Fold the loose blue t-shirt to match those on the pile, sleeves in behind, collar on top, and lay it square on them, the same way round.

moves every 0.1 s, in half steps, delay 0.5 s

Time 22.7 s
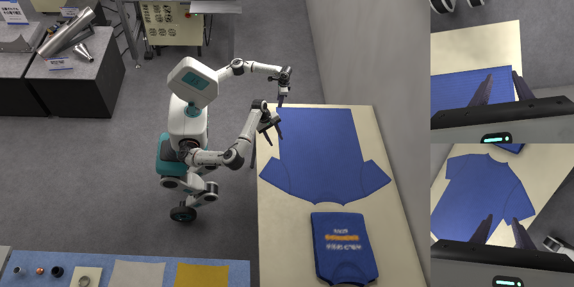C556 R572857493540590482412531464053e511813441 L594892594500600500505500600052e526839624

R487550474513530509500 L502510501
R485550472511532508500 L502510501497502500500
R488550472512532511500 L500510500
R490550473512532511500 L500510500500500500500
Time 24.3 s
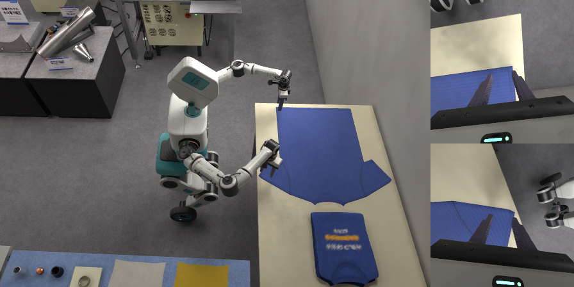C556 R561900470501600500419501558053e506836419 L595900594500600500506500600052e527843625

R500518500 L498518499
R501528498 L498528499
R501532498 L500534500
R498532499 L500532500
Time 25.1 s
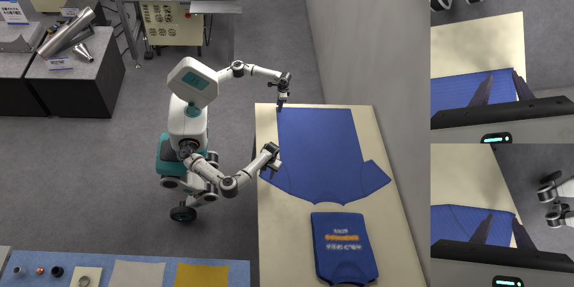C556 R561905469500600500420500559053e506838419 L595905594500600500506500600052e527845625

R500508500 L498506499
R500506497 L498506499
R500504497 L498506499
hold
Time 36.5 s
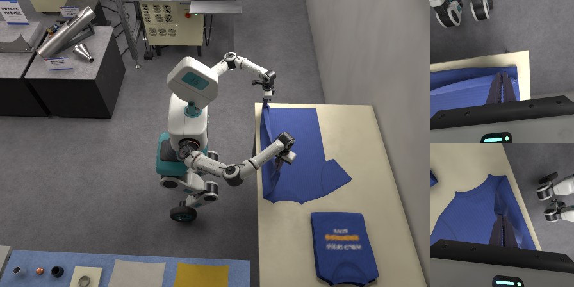C556 R575879465499600500420499560004e512828430 L570895590500600500505500600005e517841641

L502504501
hold
hold
hold
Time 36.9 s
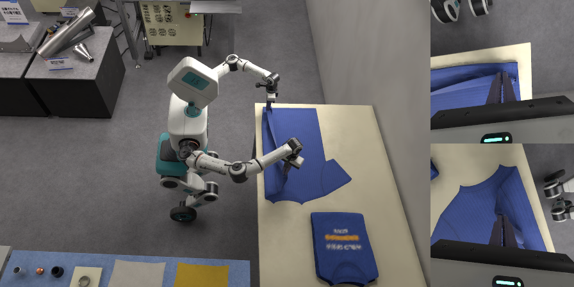C556 R586889464499600500420499560004e518833436 L576900589500600500506500600005e519843638

hold
hold
hold
hold
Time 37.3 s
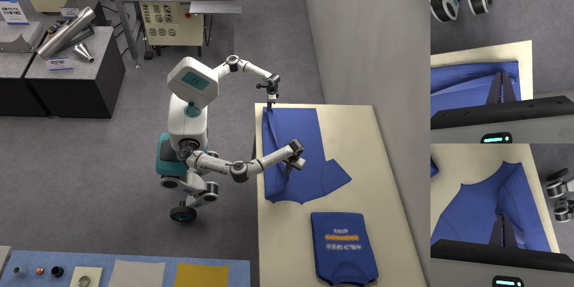C556 R588892464500600500420500560004e519835437 L577902589500600500505500600005e520844638

R500502500500496500500 L500500500500492500500
R500504500500492500500 L500500500500482500500
R502504501500488500500 L503500500500474500500e497492500
R502504501500486500500 L503500500500466500500
R500504500500484500500 L503500500500462500500
R501504498500482500500 L502502501500462500500
R503504500500484500500 L500502500500464500500
R502504501500484500500 L500502500500464500500
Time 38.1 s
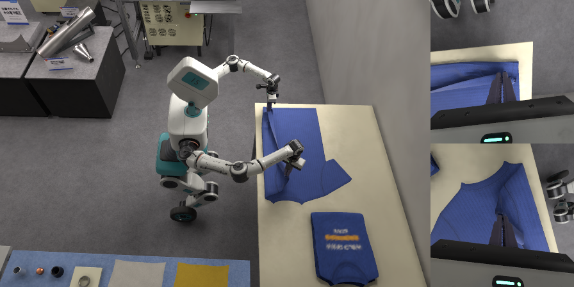C556 R588892464500600500418500557004e519835437 L577902589500600500499500600005e520844638

R502504501500482500500 L503502500500462500500
R501504498500482500500 L503502500500462500500
R501504498500484500500 L502502501500464500500
R502504501500484500500 L502500501500464500500
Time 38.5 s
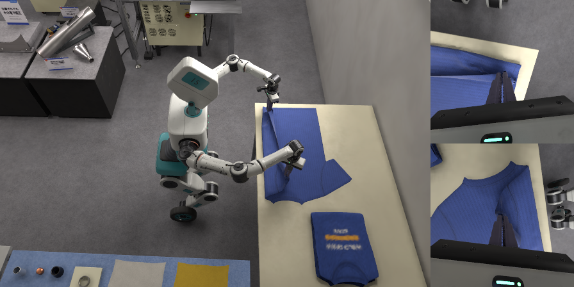C556 R589893464500600500412500547004e519835437 L577902589500600500472500596005e520843637

R502504501500484500500 L502500501500462500500
R500506500500482500500 L501500498500462500500
R500506500500482500500 L501502498500464500500
R503504500500484500500 L502502501500464500500
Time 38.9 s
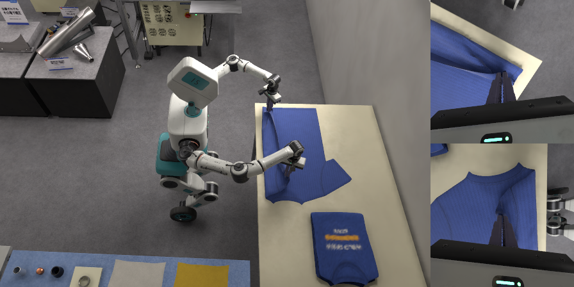C556 R589894464500600500406500535004e520836437 L578902589500600500445500584005e520843637

R503504500500484500500 L502502501500462500500
R500504500500482500500 L502500501500462500500
R500504500500482500500 L503500500500464500500e498492499
R503504500500484500500 L502500501500464500500
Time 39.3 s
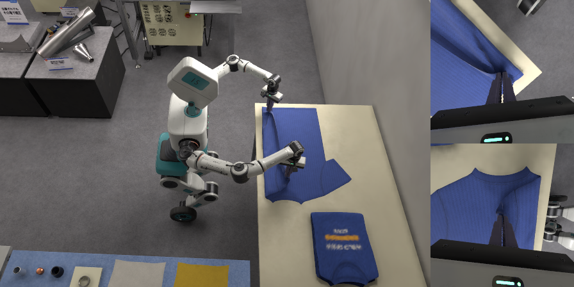C556 R589895464500600500403500522004e520837437 L578902589500600500424500564005e520843637

R503504500500484500500 L502500501500462500500
R503504500500482500500 L502502501500462500500
R500504500500482500500 L501502498501464498500
R500506500500484500500 L501502498501464498500
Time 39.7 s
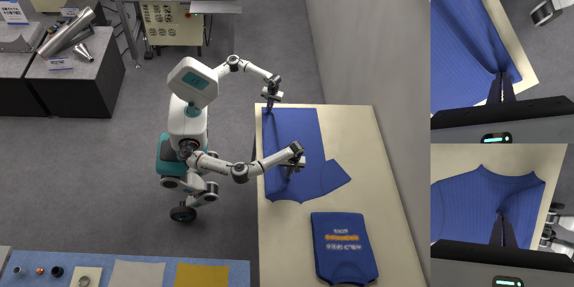C556 R589896464500600500400500510004e520837437 L578903589500600500408500540005e520843637

R501506498500484500500 L502500501500462500500
R503504500500482500500 L502500501500462500500
R502504501500482500500 L502502501500462500500
R502504501500484500500 L502502501500464500500
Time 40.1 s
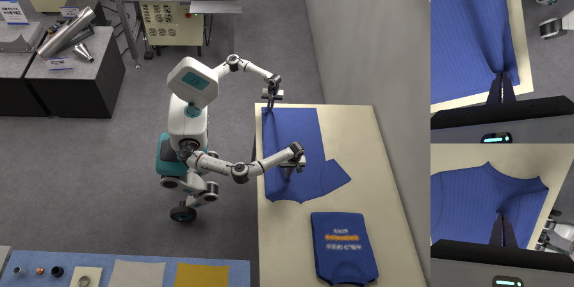C556 R590897464500600500400500497004e520838437 L579903589500600500401500512005e520842636

R502504501500484500500 L503502500500464500500
R500504500500482500500 L501502498500462500500
R500504500500482500500 L500500500500462500500
R501504498500484500500 L502500501500464500500
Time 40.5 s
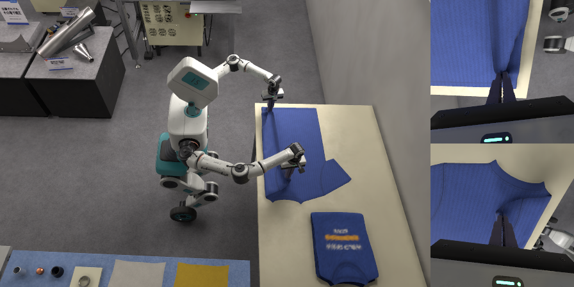C556 R590898464500600500401500484004e521839437 L579903589500600500401500483005e520842636

R503504500500484500500 L502500501500464500500
R502504501500482500500e500494500 L501502498500462500500e497492498
R500504500500482500500 L503502500500462500500
R501504498500484500500 L502500501500464500500
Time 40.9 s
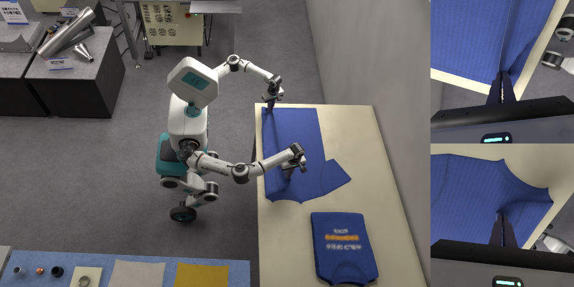C556 R590899464500600500404500471004e521840437 L579904589500600500410500456005e521842636

R503506500500488500500 L500500500500472500500
R502502501500490500500 L503500500501480498500
R500500500
L500500500500498500500
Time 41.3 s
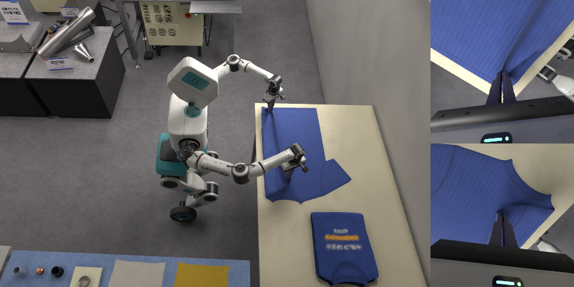C556 R591900464500600500409500459004e521840438 L580904589500600500427500432005e521841635

hold
hold
R500504500 L500502500500494500500
R502508501 L503506500500488500500
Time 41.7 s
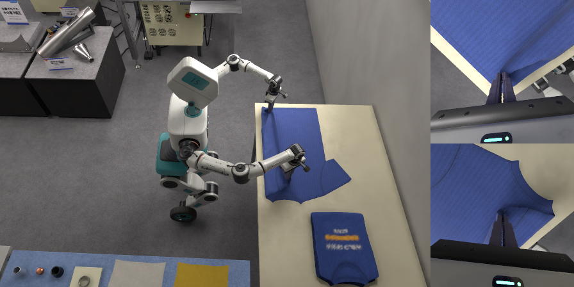C556 R591901464500600500413500450004e521840438 L580904589500600501444501417005e521840635

R504514501 L503510500500484500500
R506516502 L504512501500480500500
R506518502 L504512501500478500500
R506518502 L504512501500478500500
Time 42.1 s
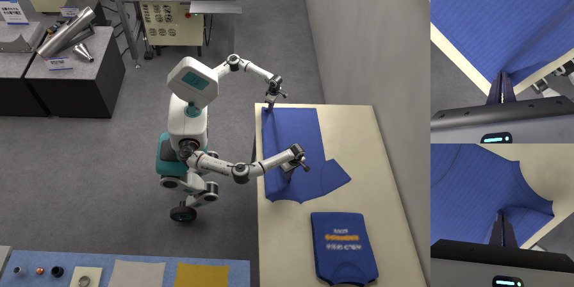C556 R591901464500600500414500450004e521840438 L580904589500600500445501416005e521840635

R506518502 L504512501500478500500
R506516502 L504512501500478500500
R505514503 L503510500500482500500
R503510502 L503506500500488500500
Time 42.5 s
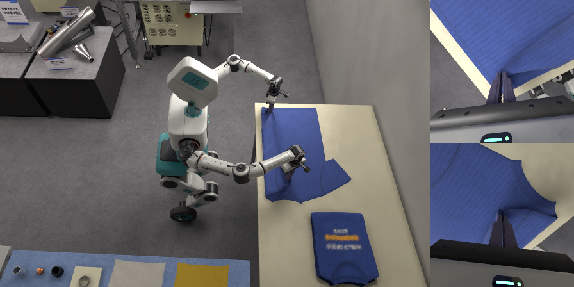C556 R592904464500600500414500450004e522841438 L581906589500600500457500410005e521841635

L503504500500494500500
hold
hold
hold
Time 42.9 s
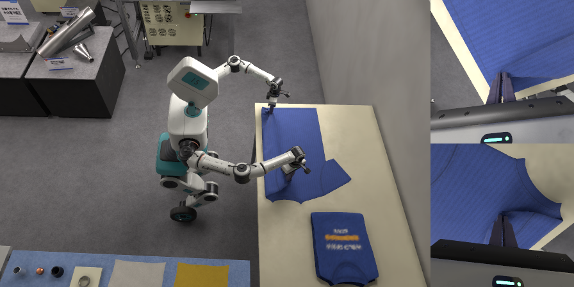C556 R593907464499600500414500450004e523843440 L582908589500600500473500404005e522842634

R493488500 L492492501
R487474498 L486482502
R484468498 L483478503
R484472501 L484480501
R484484501 L486490502
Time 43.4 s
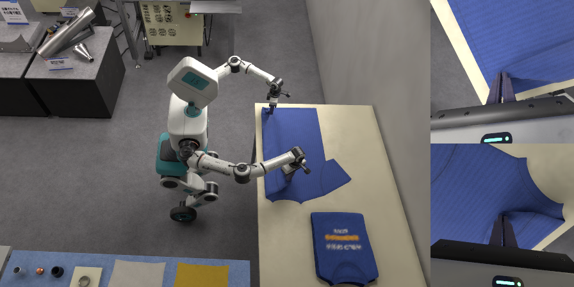C556 R594908465500600500414500450004e523844440 L582909589500600500477500403005e522842634

R483498500 L486498502
R484502498 L487502501
R486504500 L487502501
R493512500 L492508501
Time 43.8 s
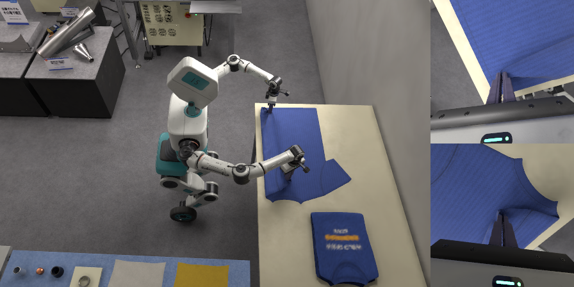C556 R591904464500600500414500450004e521841438 L580906589500600500477500403005e520841636

R500522500 L500516500
R504526501 L503520500
R504526501 L503518500
R503516500
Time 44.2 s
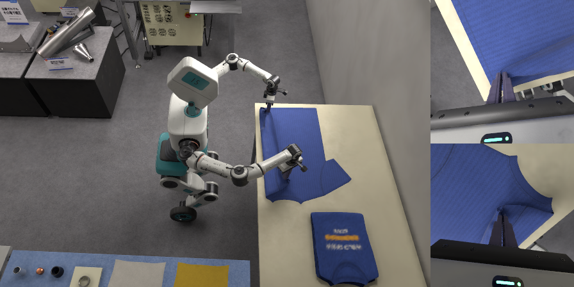C556 R588902464500600500414500450004e519840434 L577905590500600500477500403005e519840638

hold
hold
L500502500
hold
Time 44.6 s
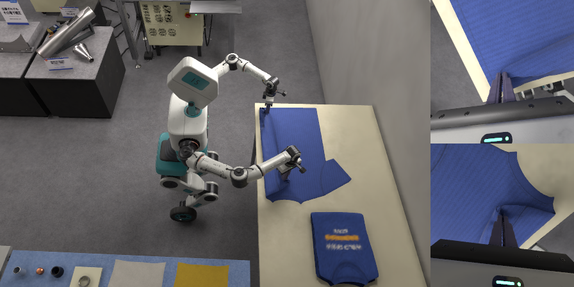C556 R587906465499600500414499450004e519842434 L576908590500600500477500403005e519842638

R503500500
R509500501 L502502501
R516502502 L504502501
R520502502 L506502502
R520500502 L506502502
R520500502
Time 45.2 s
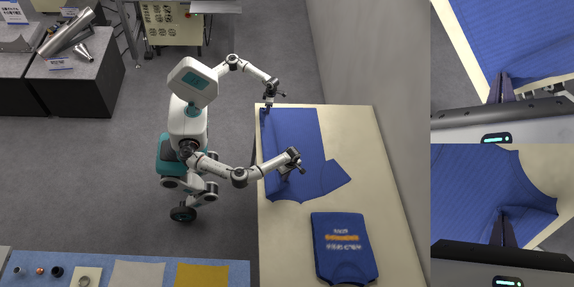C556 R587908464500600500414500450004e519843434 L576909590500600500477500403005e519842638

R520502502500500497512 L504500501501500498511
hold
R506502499500498500526 L502500501500500500525
hold
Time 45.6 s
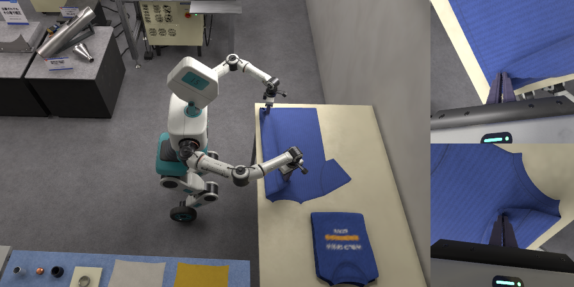C556 R590908465499600500414499450004e521843437 L577909590500600500477500403005e519842638

R500502500500500500515 L500502500500500500522
hold
hold
hold
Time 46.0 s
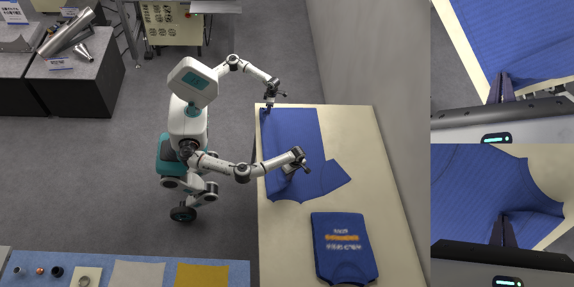C556 R594908465500600500413500450008e523844440 L578909590500600501477501403005e519842638

hold
R509502504500500493500 L503500510
R518502510503500485500 L505500521
R522500513503500485500 L506500526
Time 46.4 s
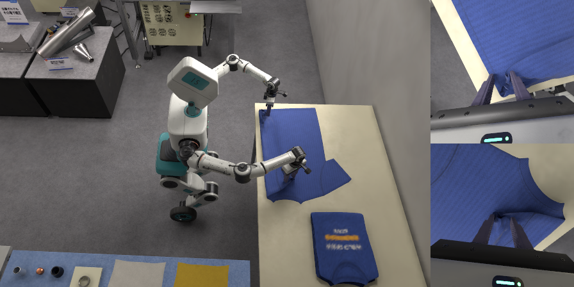C556 R594909465500600500414500449044e523844441 L578909590500600501477501403044e519842638

R527498514502500490500 L508500527
R527498517501500491500 L509502526
R527498517501500491500 L507502525
R528498515503500492500 L507500525
R527500514503500492500 L506500526
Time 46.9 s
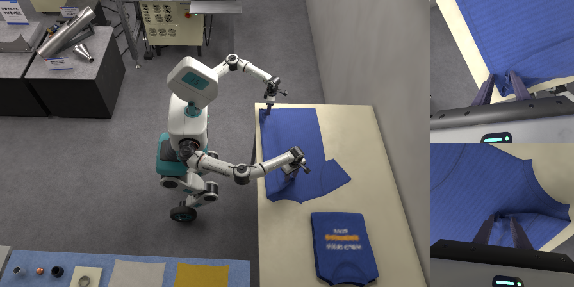C556 R597909466507600501414506450044e522844439 L578909593500600501477501403044e519843638

R527500517501500491500 L507500525
R527498517501500491500 L507500525
R528498515501500491500 L507502525
R527496514501500491500 L507500525
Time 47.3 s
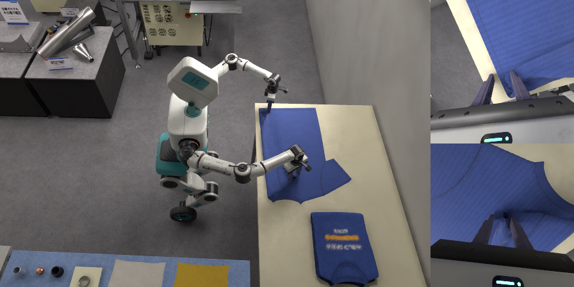C556 R603908470513599503415513450044e523844441 L580909599500600501477501403044e518843640

R519484511501500491500 L505486521
R511470508501500491500 L504472515e498482499
R508464506501500491500 L503466510
R507468505503500492500 L501470508
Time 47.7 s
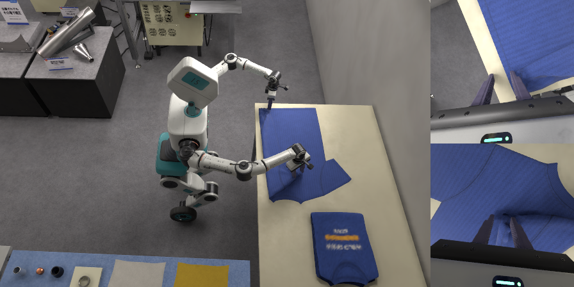C556 R609908473519598504415519450044e525845444 L581909604500600501477501403044e517844642

R506482502 L503482507
hold
hold
R500500500
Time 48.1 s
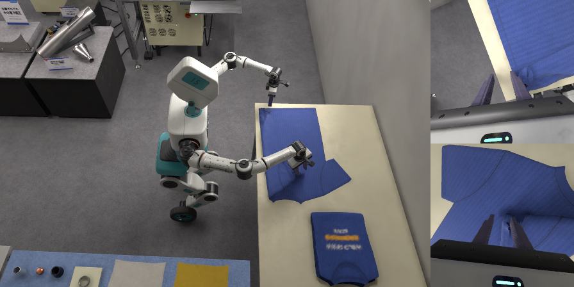C556 R613904476526597505417525450044e526844446 L583905609500600501477501403044e516842643

R497500500498500499514
R494502501494500501500
R493504500489498505500
R487504501481498509500
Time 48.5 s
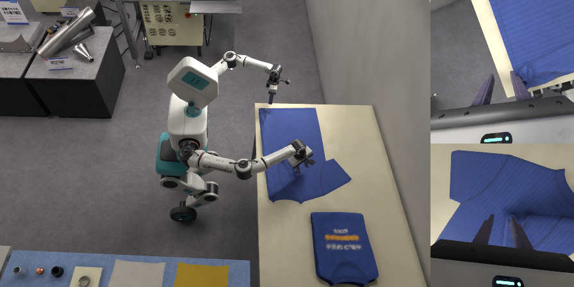C556 R614900476528596506418527450044e525842445 L583902610500600501477501403044e515840642

R480506501476498513500
R480506501476496513500
R481506499476496513500
R484504501479498509500
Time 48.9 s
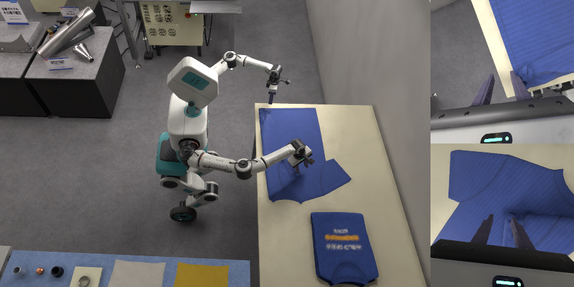C556 R613901476527596503418525449057e525842445 L583902610500600501477501403044e516840642

R489504502485498507500
R494508498492500504500
R498516499
R500524500
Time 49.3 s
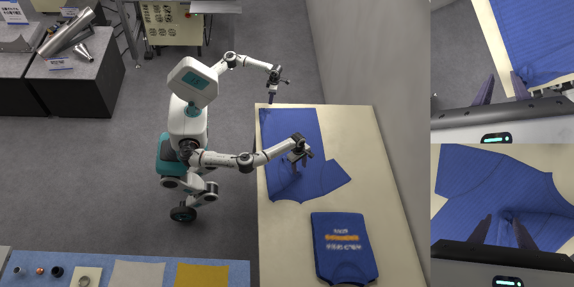C556 R609902476519597488417509444058e527841453 L583902610500600501477501403044e516840642

R500528500
R500524500
R500518500
hold
